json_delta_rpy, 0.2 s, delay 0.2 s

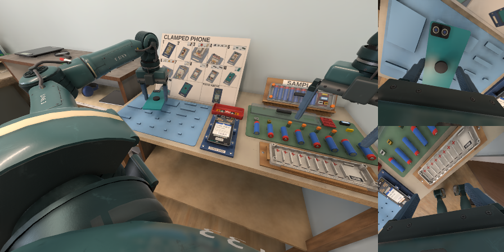R 479 38 175, 0 0 -100, 0 -100 0, 110. L 354 572 71, 1 0 -100, 67 -74 0, 75. Base. Head 48 40. Camera 86 63 380, 51 57 -64, 74 -67 0

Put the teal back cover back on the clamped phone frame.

{"left": {"position": {"x": 14.1, "y": -44.1, "z": -0.2}, "rotation": {"roll": -0.4, "pitch": 0.1, "yaw": -1.8}, "grip": 0.59}}
